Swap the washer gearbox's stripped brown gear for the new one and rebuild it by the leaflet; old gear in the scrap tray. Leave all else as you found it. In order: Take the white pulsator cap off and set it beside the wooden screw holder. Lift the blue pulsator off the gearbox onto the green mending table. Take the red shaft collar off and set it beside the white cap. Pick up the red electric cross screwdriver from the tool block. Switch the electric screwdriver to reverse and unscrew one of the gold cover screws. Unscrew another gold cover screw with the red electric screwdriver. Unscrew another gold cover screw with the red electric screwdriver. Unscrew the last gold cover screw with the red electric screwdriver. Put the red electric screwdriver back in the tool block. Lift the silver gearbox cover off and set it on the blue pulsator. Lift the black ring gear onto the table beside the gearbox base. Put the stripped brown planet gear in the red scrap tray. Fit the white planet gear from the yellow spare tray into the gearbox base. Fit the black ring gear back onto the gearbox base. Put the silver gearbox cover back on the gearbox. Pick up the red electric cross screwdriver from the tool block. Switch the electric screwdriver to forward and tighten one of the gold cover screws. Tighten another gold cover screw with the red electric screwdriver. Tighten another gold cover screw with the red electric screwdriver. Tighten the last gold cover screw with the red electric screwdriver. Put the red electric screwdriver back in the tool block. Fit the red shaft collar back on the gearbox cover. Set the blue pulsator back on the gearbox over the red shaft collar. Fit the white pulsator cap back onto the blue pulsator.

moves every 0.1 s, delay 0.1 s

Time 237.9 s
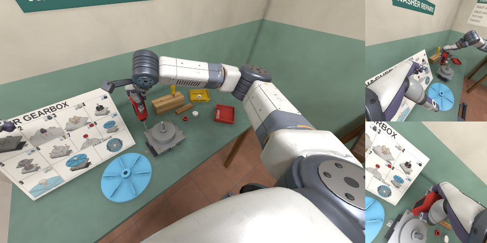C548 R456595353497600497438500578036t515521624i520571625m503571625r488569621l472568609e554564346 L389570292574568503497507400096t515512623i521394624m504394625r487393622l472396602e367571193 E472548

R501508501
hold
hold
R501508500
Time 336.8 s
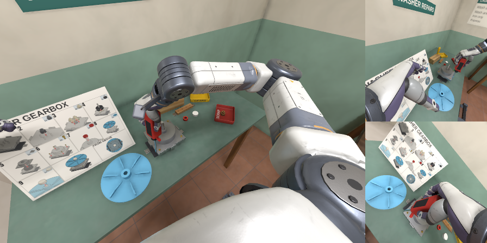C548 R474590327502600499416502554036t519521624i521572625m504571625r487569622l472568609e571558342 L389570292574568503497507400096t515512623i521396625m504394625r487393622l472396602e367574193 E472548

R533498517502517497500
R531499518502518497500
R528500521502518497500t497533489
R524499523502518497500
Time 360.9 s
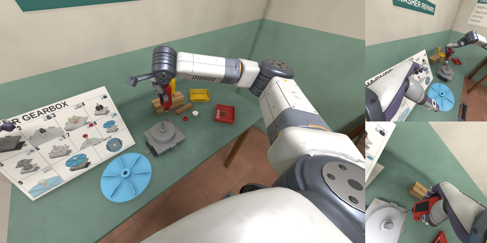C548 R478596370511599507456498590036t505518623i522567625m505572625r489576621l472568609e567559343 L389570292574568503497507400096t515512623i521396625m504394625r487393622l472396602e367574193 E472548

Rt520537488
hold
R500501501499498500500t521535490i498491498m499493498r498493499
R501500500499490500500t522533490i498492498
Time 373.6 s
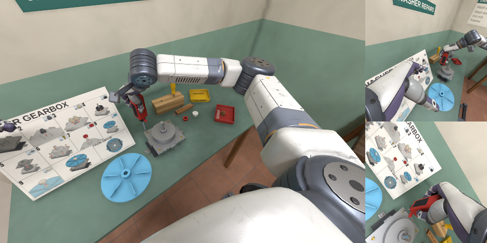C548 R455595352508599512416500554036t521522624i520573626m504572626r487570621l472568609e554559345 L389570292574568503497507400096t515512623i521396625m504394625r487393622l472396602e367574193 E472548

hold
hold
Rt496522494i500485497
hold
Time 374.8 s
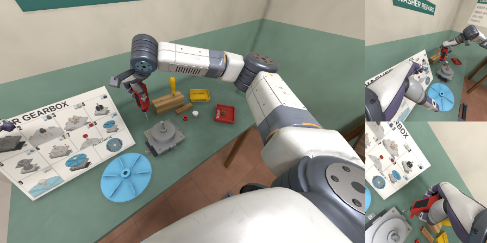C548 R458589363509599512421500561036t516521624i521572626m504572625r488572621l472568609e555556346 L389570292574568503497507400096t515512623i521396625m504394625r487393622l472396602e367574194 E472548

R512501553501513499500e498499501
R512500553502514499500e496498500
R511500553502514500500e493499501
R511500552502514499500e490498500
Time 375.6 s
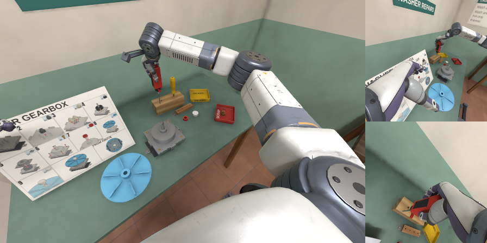C548 R466590401515598509448500586036t516521624i521572626m504572625r488572621l472568609e550554346 L389570292574568503497507400096t515512623i521396625m504394625r487393622l472396602e367574193 E472548

R504499517
hold
R500499500501500500500
hold
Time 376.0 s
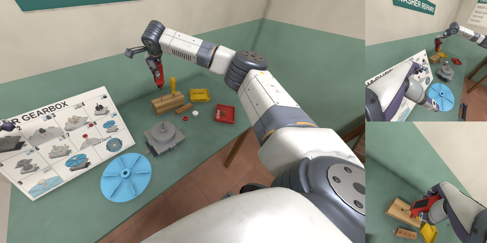C548 R468590408515598509450499587036t516521624i521572626m504572625r488572621l472568609e547554346 L389570292574568503497507400096t515512623i521396625m504394625r487393622l472396602e367574193 E472548

hold
hold
hold
R498499500501496500500
R497500500502492500500
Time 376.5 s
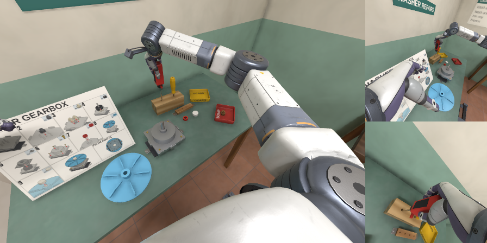C548 R468590408515598510450499587036t516521624i521572626m504572625r488572621l472568609e547554346 L389570292574568503497507400096t515512623i521396625m504394625r487393622l472396602e367574193 E472548

R497502500502493500500
R499503500501496500500
R500504500
R500504500
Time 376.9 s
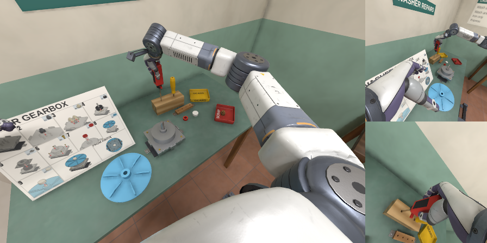C548 R467591408514598513443497582036t516521624i521572626m504572625r488572621l472568609e548555346 L389570292574568503497507400096t515512623i521396625m504394625r487393622l472396602e367574193 E472548

R500504500
R500504500
hold
hold
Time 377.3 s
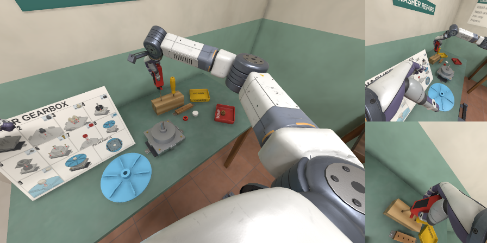C548 R467593408514598513443497582036t516521624i521572626m504572625r488572621l472568609e548556346 L389570292574568503497507400096t515512623i521396625m504394625r487393622l472396602e367574193 E472548

hold
R500506499t498527492
R500514499
R500520499
R500520500
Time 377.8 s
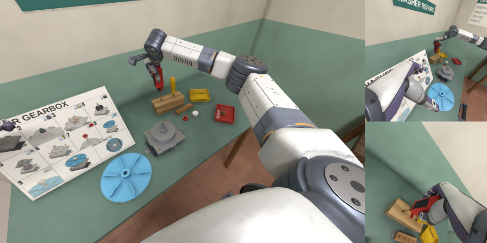C548 R467596408514598513443497582036t515521624i521572626m504572625r488572621l472568609e549557346 L389570292574568503497507400096t515512623i521396625m504394625r487393622l472396602e367574193 E472548

R500519500
R500516500
R500512499e500503500
R500508499e500502500
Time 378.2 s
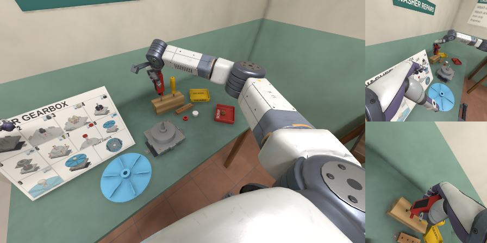C548 R467604408514598513443497582036t515521624i521572626m504572625r488572621l472568609e549561345 L389570292574568503497507400096t515512623i521396625m504394625r487393622l472396602e367574193 E472548

R500506499e500502500
R500505499e500502500
R500503500
R500500500
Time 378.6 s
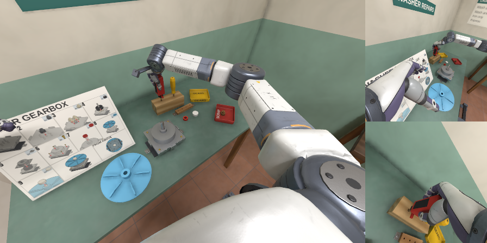C548 R467607408514598513443497582036t515521624i521572626m504572625r488572621l472568609e549562345 L389570292574568503497507400096t515512623i521396625m504394625r487393622l472396602e367574193 E472548

hold
hold
R500500499500501500500t499514497i500492499m500496499r500498499
Rt500501500i500499500m500499500r500499500
Rt500498500i500502500m500502500r500502500l500502500
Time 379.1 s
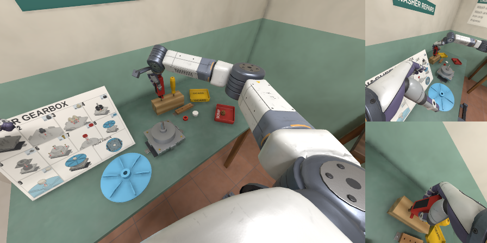C548 R467608408514598513444497583037t515520624i521572626m504572625r488572621l472568609e549562345 L389569292574568503497507400096t515512623i521396625m504394625r487393622l472396602e367574193 E472548

R500499500t500496500i500504500m500504500r500504500l500505500
R500499500500499500500t500491499i500511499m500511499r500510500l500516500
Rt500479499i500521499m500521499r500519501l500524498
Rt500482500m500518500r500518500l500521497
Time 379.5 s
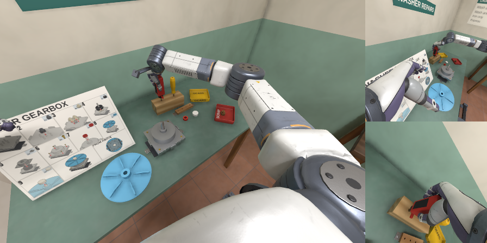C548 R467607408514598513444497583046t515516624i521577626m504577626r488577621l472575610e549562345 L389569292574568503497507400096t515512623i521396625m504394625r487393622l472396602e367574194 E472548

R501499500t500489500
R500490500i500503500
R500478500r500502500
R499465499
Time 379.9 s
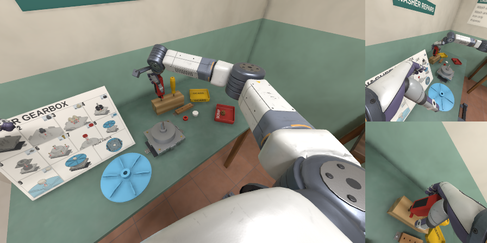C548 R467606408514598513443497582081t515498624i521595625m504595625r488595621l472595607e549562345 L389569292574568503497507400096t515512623i521396625m504394625r487393622l472396602e367574193 E472548

R500460499
R500462500
R500470500e498483500 Le500500501
R500484500
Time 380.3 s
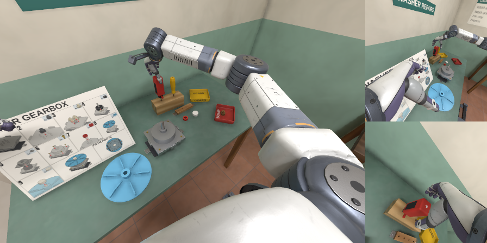C548 R467592408514598513443497582082t515498624i521595625m504595625r488596622l472596607e548556346 L389569292574568503497507400096t515512623i521396625m504394625r487393622l472396602e367574194 E472548

R500494500
hold
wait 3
R500500501
hold
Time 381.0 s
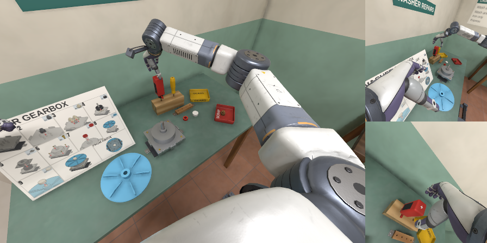C548 R467588408514598513443497582082t515498624i521595625m504595625r488596622l472596607e548553346 L389570292574568503497507400096t515512623i521396625m504394625r487393622l472396602e367574194 E472548

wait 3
Rt500499500i500502500r500498500
Rt500496500i501505500m501504500r500482497l501493502
Rt500492500i502508500m501508500r501454481l503468501
Rt500491499i502507500m502510500r502448456l507445480
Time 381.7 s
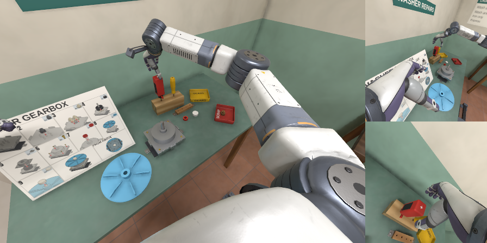C548 R467588408514598513443497582084t515497624i521597625m504596626r488591621l472594607e548553346 L389570292574568503497507400096t515512623i521396625m504394625r487393622l472396602e367574194 E472548

Ri502505499m502508500r502466450l506453456
Rr501488468l503477454
Rl500497473
Rr501500498l500501493
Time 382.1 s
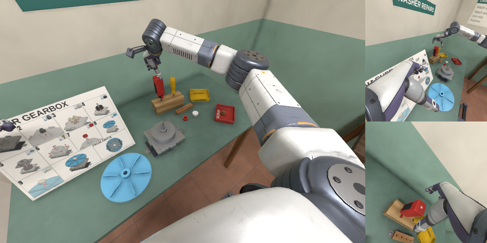C548 R467588408514598513443497582096t515489623i524603625m507606626r490540571l479537570e548553346 L389570292574568503497507400096t515512623i521396625m504394625r487393622l472396602e367574194 E472548

Rr501500498l501500498
R500496500l501500498
R501491499r500500498
R506482497500501501500r500500498
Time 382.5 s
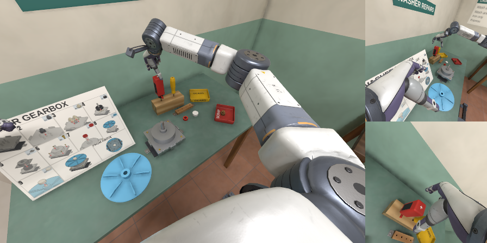C548 R467587408514598513443497582096t515488623i524603625m507606626r491539569l479538561e548553346 L389570292574568503497507400096t515512623i521396625m504394625r487393622l472396602e367574194 E472548

R514479493499503501500t500505501i500495500m500494499r500501498l500501499
R528490486498506503500t500511501i500489500m500488499
R539509480497508505500t500513501m500489500
R544526479496509505500t500513500m500487500
